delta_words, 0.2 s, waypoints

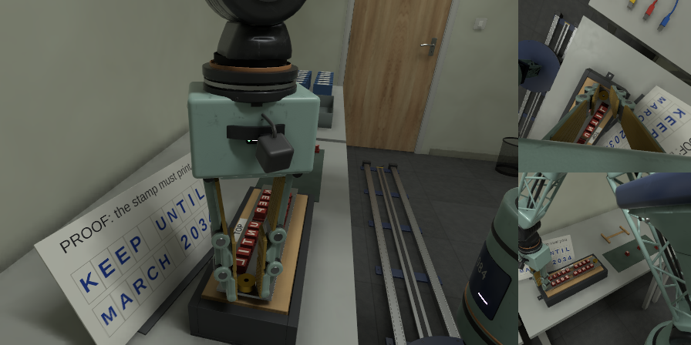R -7 303 318, 0 100 0, -99 0 -17, 28. Base. Camera 413, 1 43 90, 100 -3 0

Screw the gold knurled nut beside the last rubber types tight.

R right 8 away 8 ccw 54 B500499500
